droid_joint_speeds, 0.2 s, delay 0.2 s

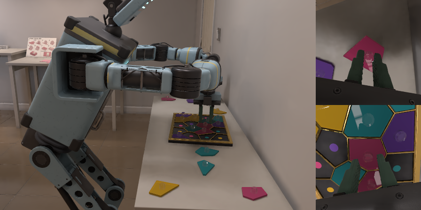R joints 116 14 -92 88 -92 87 -12, 510 -15 46, 1 -1 -100, 100 -6 1, 30. L joints 115 52 -93 69 -90 85 76, 596 438 30, -1 0 -100, 86 -50 -1, 16. Torso joints 391. Base. Camera 334 -1221 472, -2 96 -29, 100 3 2

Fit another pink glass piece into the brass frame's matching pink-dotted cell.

[0.11, 0.63, -0.05, 0.27, 0.11, 0.00, -0.78, 0.72, 0.12, -0.04, 0.05, 0.46, 0.02, 0.15, -0.62, 1.00, 0.005, 0.000, 0.000, 0.00]
